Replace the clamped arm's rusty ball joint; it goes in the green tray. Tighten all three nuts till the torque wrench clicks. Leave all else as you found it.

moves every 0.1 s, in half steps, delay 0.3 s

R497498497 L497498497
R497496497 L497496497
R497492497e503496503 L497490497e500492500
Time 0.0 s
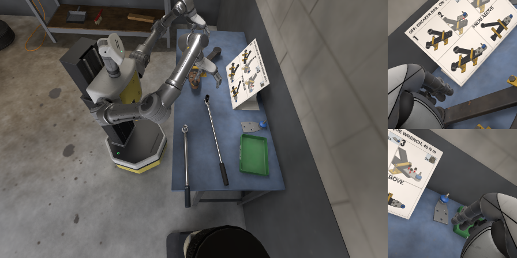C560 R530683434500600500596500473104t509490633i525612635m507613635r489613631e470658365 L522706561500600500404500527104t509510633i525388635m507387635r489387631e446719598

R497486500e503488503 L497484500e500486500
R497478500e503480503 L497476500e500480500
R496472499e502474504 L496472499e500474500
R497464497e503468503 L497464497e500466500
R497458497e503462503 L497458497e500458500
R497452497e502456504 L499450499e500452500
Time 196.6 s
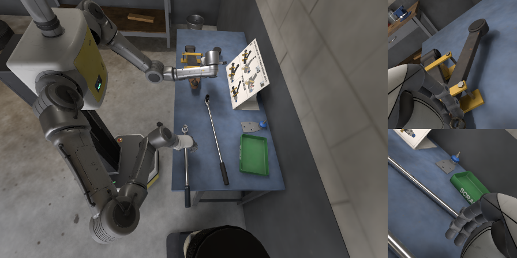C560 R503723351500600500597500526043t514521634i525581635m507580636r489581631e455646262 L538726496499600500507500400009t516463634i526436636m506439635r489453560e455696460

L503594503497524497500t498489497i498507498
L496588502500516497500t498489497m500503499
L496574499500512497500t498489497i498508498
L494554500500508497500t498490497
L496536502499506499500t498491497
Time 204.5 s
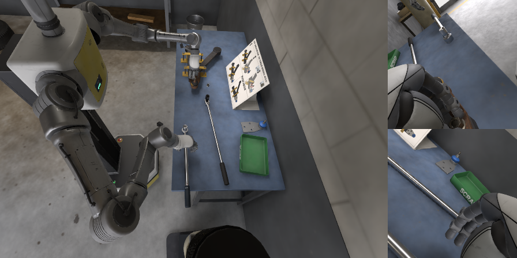C560 R503723351500600500597500526043t514521634i525581635m507580636r489581631e455646262 L511736496499600500471499596010t517462633i526436635m506437635r489457567e418686526

L497498497500382497500t501483494m500507497r500499497
L499498499503382497500t501483494e476590373
L500498497503382497500t501483494r500499498
L500498497503380500500t501483494
L500498497503380500500t501483494r500499499
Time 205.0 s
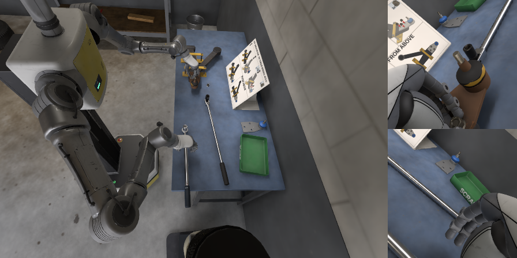C560 R503723351500600500597500526043t514521634i525581635m507580636r489581631e455646262 L511736495499600499403499524009t517462633i526435635m506437634r489456562e402705507

L500498497503380500500t501483494m500505498r500498499e562522393
L500498497503380500500t501482494e572498447
L500498500503382503500t500483494e587484472
L501498501503382503500t500483494e600480449
L501498501501380501500t500483494
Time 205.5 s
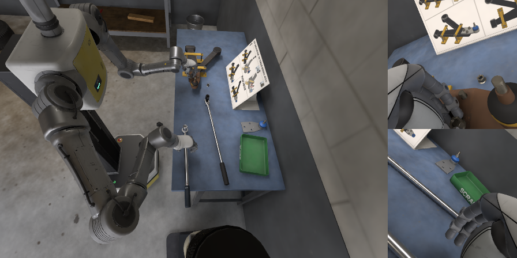C560 R503723351500600500597500526043t514521634i525581635m507580636r489581631e455646262 L511736495500600499431499428009t517462634i525436635m506438634r489454560e412715478

L503496503503380500500t500482493i499508497m500503498e613464395
L503494506501380501500t500482493e623444363
L502496504501390501500t500481493i499507498e626424363
L500500497502430504500t501477492e585440413
L500500497503472503500t501476491i498507498m500505498
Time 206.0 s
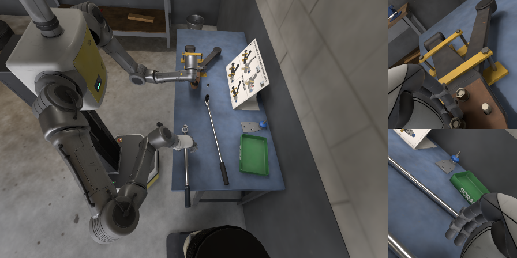C560 R503723351500600500597500526043t514521634i525581635m507580636r489581631e455646262 L511736495501600499528499404010t516464634i525437634m506439634r489453560e437708456

Lt500479492i498509497
Lt500480493
Lt500485495i499507498m500505499
Lt500495498i500502499m500501499
L497500503500504500500t500500499i500499500m500499500
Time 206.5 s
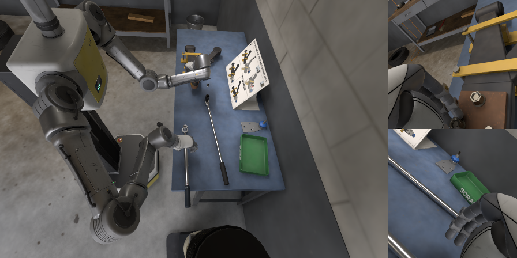C560 R503723351500600500597500526043t514521634i525581635m507580636r489581631e455647262 L511735495500600500565500424009t516462633i525436635m506438634r489453560e448700445

L497500503500512500500t500501500e492508512
L497498503500526500500i500499500m500499500e477518525
L497498503500560500500t500501500i500499500m500498500e441542557
L497498503499594499500t500502500i500497500m500496500e410556578
L496500502497614500500t500503500i500497500m500496500e394556590
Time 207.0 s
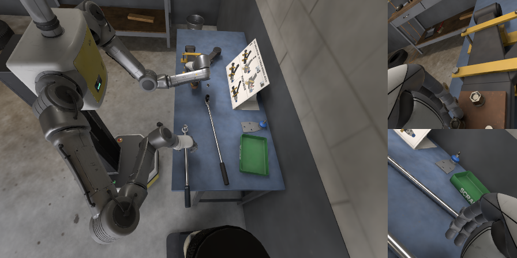C560 R503723351500600501597500526043t514521634i525581635m507580636r489581631e455646262 L511735495500600500560501420013t516465634i526435635m506437634r489453560e445703447

L494500500497618500500
L496500502499620499500r500501501e397530598
L497498503499618499500i500499500r500501502e401512629
L497498503499618499500t500501500m500499500r500502505e408494641
L497498503496620499500i500499501m500499501r500503507
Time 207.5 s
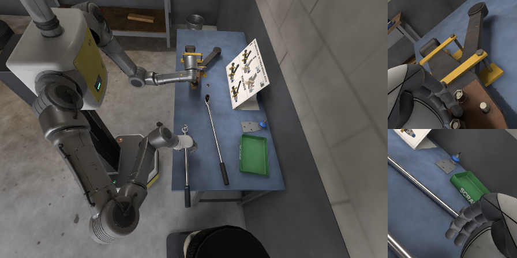C560 R503723351500600501597500526043t514521634i525581635m507580636r489581631e455646262 L511736495499600500479500402020t516468634i526432635m506432634r489453560e420714468

L497498503496620499500i500499500m500498501r500502507
L497498503496618499500m501498501
L497498503496618499500i500499500
L497498503496620499500
L499498504496618499500
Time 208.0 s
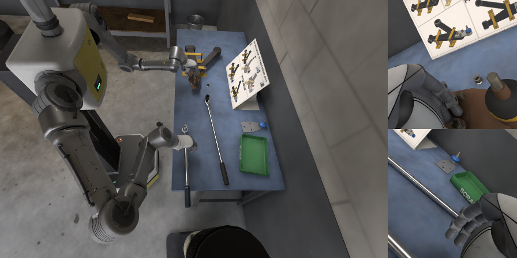C560 R503723351500600500597500526043t514521634i525581635m507580636r489581631e455646262 L511736495499600502405499470022t515468634i526430635m506430635r489456568e403708503

L499498504494618500500
L500498506494618500500e574404570
L500498503496618502500i500499501
L500498500496618502500
L501498501497618500500i500498501
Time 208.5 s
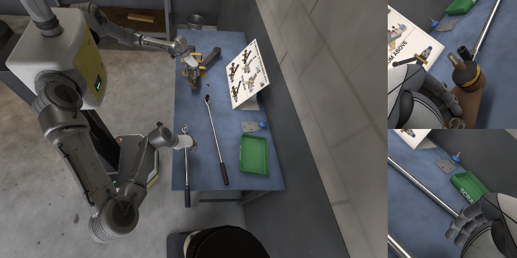C560 R503723351500600500597500526043t514521634i525581635m507580636r489581631e455646262 L511736495499600502426498567022t515468634i526430635m507430635r489456569e411682531

L500498500499618501500
L501498499499612501500
L500498500500574503500
Li501501499
Li501502499
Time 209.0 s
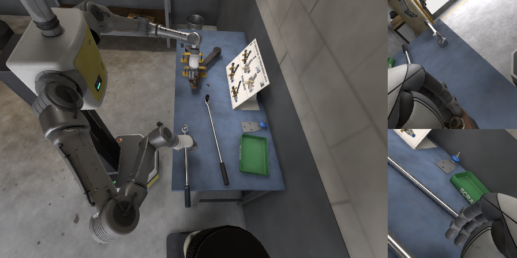C560 R503723351500600500597500526043t514521634i525581635m507580636r489581631e455646262 L511736495501600500520500598023t515468634i525428636m507430635r489456569e437672528

hold
Li500501500
Lr500500501
L501496496
L501496496r500500502
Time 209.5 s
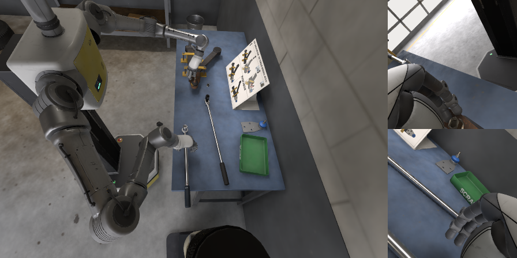C560 R503723351500600500597500526043t514521634i525581635m507580636r489581631e455646262 L511736496500600500541500591023t515469634i526429635m507430635r489456569e441671526

hold
hold
hold
Lt500499501i500503500m500503500
L499498499500498500500t500497501i500505500m500505500
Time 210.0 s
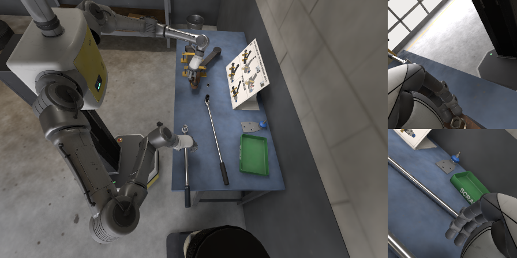C560 R503723351500600500597500526043t514521634i525581635m507580636r489581631e455646262 L512735495500600500541500591022t515469634i526430635m507430635r489456571e441671526

hold
L497498500500496500500t501495500i500505500m500505500
L497498500500488500500t500498499i500501500m499500500
L497498500500474500500t501492498i499503499m499502499r500500499
L497500500500440500500t501486495i498506497m499505497r500500497
L496500502501406499500t501486496
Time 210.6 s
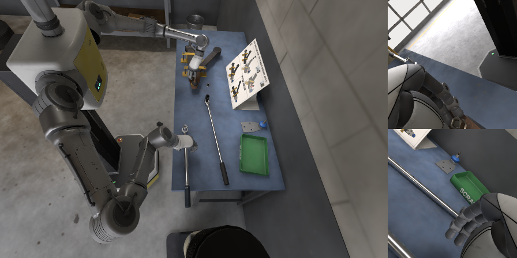C560 R503723351500600500597500526043t514521634i525581635m507580636r489581631e455646262 L512735495499600500537500593013t516464634i526435636m507436635r489456571e440671526

L493498502500386497500t501483494i499508497m500506497r500500497
L493498499500382497500t501480492i498511496m500506497r500500497e389538519
L494498497499382499500t502477491i498513496m500507497r500500497
L496498496499382499500t502478491r500500497e406564477
L496498493500382497500t501478491i498514495m500507497r500499497
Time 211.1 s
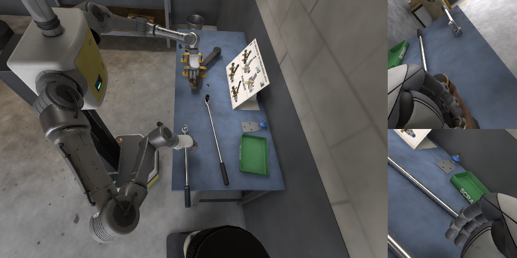C560 R503723351500600500597500526043t514521634i525581635m507580636r489581631e455646262 L512736496499600501461498592008t517461633i526435635m506439633r489456567e420677533

L496498493501382496500t501479491i498513495r500499497e441606414
L497498492501382496500t501480492i498511496m500505498r500499497e467612384
L497498492501380499500t501481493i497510497r500499497
L500498492501380499500t501482493i497509497m500504498
L501498493503380500500t501483494r500499499
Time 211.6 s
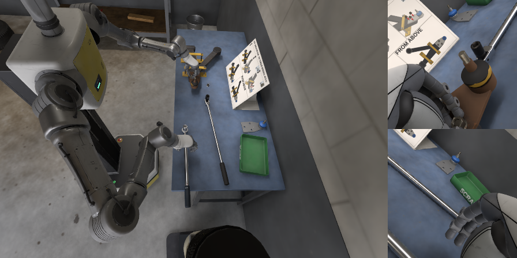C560 R503723352500600500597500526043t514521634i525581635m507580636r489581631e455646262 L511736496499600499401499513008t517462633i527436635m507440633r489455563e402698518

L501498493503382500500t501483494m500503499
L504498493501382501500t501483494i499508497e583526374
L504498493501382501500t501483495e594508385
L504498496503382503500t500483495e603492394
L504498496503382503500t501483494i499507498
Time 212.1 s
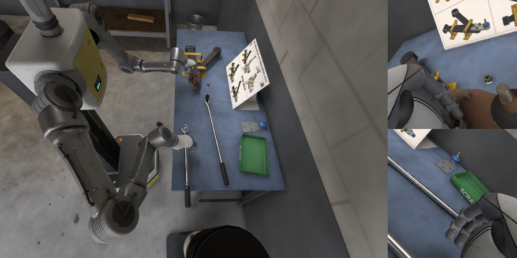C560 R503723351500600500597500526043t514521634i525581635m507580636r489581631e455646262 L511735495500600498439499421009t516463634i525436635m507440633r489454561e412714484

L507496498501380501500t500484494e616462395
L507496501503380500500t500485495i499506498m500502499e626442369
L506498500501390501500t500485495e625424367
L504500496502430504500t501483495i499504499e587438414
L503500497503472503500t500484495m499504498
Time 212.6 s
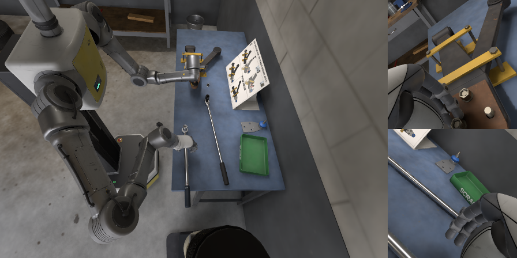C560 R503723351500600500597500526043t514521634i525581635m507580636r489581631e455646262 L511735495501600499538498408010t516464634i526437635m507439634r489454561e438707456

Lt500486495i498508497m499507497
Lt500487495i498509497
Lt500490497i499507498m500505498
L501500501500502500500t500496499i500502500m500501500
L501500501500504500500t500499500i500499500m500499500
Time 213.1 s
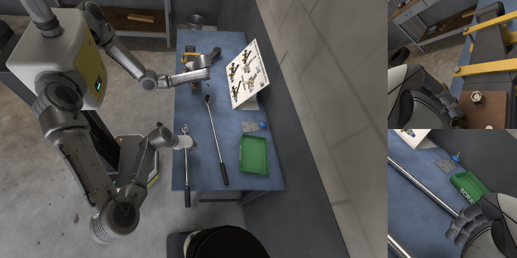C560 R503723351500600500597500526043t514521634i525581635m507580636r489581631e455646262 L511735494500600500565500424009t517462634i526435635m506438634r489454561e448700444

L501500501500512500500t500500499i500499500m500498500e492508512
L499500501500526500500t500501500i500499500e477520525
L499498504500560500500i500499500m500499500e440544558
L497498503499596499500t500503500i500497500m500497500e408558589
L496500502497616500500t499504500i500496500m500496500
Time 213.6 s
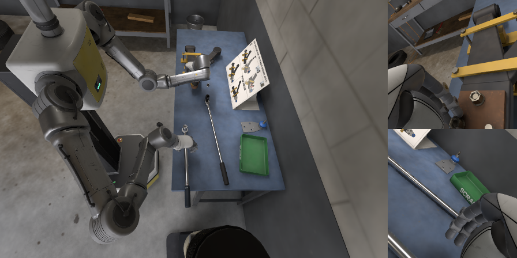C560 R503723351500600501597500526043t514521634i525581635m507580636r489581631e455646262 L512735494500600501558501419012t516463633i526433636m506436634r489454561e445702447

L494500500497620500500m501496500e396542581
L497498500499620499500m500498500e399530592
L497498500499618499500t500501500r500501503e402512627
L496498502499618499500t500501500r500501506
L494500503499620499500i500501500m501499501r500503507e421478637
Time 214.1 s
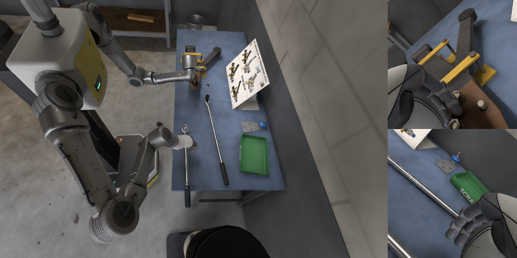C560 R503723351500600501597500526043t514521634i525581635m507580636r489581631e455646262 L512735495499600500468500405021t516467634i526429636m506430634r489454561e421714468

L496498502497620497500t500502501r500501506
L497498503496620499500r500501505
L497496503496620499500
L497496503496620499500
L499498504496618499500
